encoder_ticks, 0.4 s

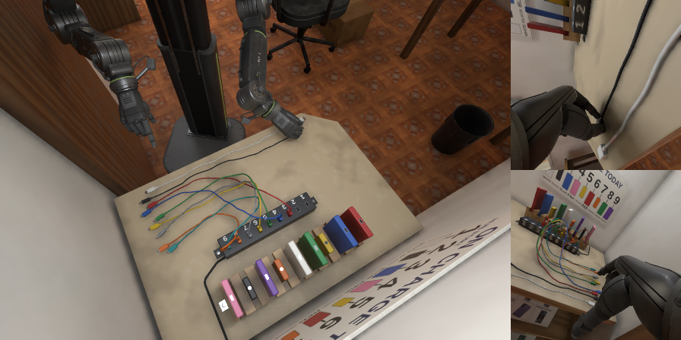R joints 7 10 -51 113 -8 -60 35, 407 79 142, 18 24 -95, 88 39 26, 60, tips 13 -11 103, 13 88 104, 5 36 63, -9 33 56, -18 33 50. L joints -24 12 10 102 -38 -73 37, 254 462 11, -43 47 -77, -72 -69 -2, 2, tips 11 -31 105, 12 -55 106, 6 -37 61, -8 -34 54, -18 -33 48. Torso joints 935. Base. Camera 763 405 759, -42 -6 -90, -16 99 1
2129,2158,1467,3331,1952,1360,2447,60,13,-11,103,13,88,104,5,36,63,-9,33,56,-18,33,50,1771,2190,2158,3214,1613,1212,2471,2,11,-31,105,12,-55,106,6,-37,61,-8,-34,54,-18,-33,48,935,0,0,2048

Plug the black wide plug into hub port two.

2129,2158,1467,3333,1952,1358,2447,60,13,-10,103,13,89,104,6,37,63,-9,34,56,-18,33,50,1760,2191,2167,3248,1634,1193,2445,0,14,-44,100,15,-39,101,6,-37,57,-8,-34,51,-17,-33,45,935,0,0,2048
